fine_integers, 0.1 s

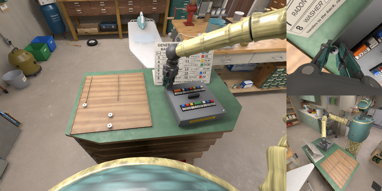R 760 -176 971, 0 0 -100, -81 -59 0, 23. Base. Head -1 48. Camera 129 -2 1566, 67 -1 -74, -2 -100 0
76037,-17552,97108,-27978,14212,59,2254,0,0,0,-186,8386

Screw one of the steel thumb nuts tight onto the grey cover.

75957,-17588,97180,-23968,20240,53,1185,-3,0,-2,-180,8382
